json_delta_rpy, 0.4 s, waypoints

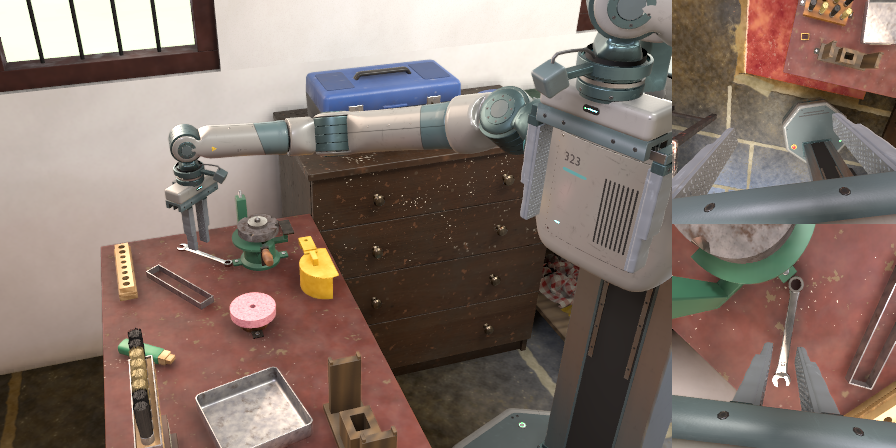R 515 -783 38, 0 0 -100, 93 36 0, 31. L 501 201 546, 0 0 -100, 0 -100 0, 128. Base. Camera 1123 571 972, -51 -68 -52, -79 61 -1

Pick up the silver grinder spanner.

{"right": {"position": {"x": 1.3, "y": 3.9, "z": -31.8}, "rotation": {"roll": -0.3, "pitch": -0.1, "yaw": 0.0}}, "left": {"position": {"x": 0.0, "y": 0.4, "z": -0.1}, "rotation": {"roll": -0.1, "pitch": 0.0, "yaw": 0.0}}}
